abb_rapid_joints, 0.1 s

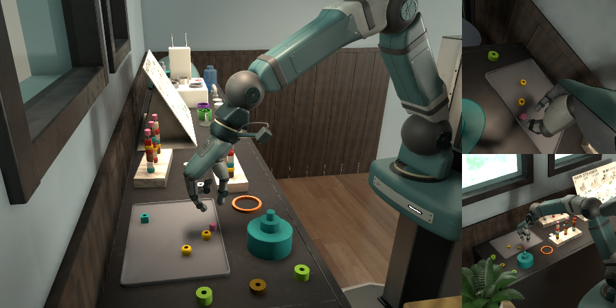R joints -3 24 95 33 0, 636 47 66, -17 -1 -99, 98 6 -17, 11, tips 15 28 124, 16 65 126, 6 44 74. Torso joints 477. Base. Camera 802 690 454, -28 -88 -39, -95 31 0
MoveAbsJ [-3.2,24.4,95.3,33.0,-0.1], vmax, fine, tool0;
g_MoveTo 11.0;
Set_thumb [15.1,28.5,124.3];
Set_index [15.5,65.3,125.6];
Set_middle [6.5,43.6,74.3];
Set_torso [477.2];
Set_base [0.0,0.0,0.0];

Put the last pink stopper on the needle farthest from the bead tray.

MoveAbsJ [-3.5,25.9,96.0,30.8,-0.2], vmax, fine, tool0;
g_MoveTo 11.3;
Set_thumb [14.9,28.3,124.3];
Set_index [15.4,65.2,125.6];
Set_middle [5.7,43.7,73.9];
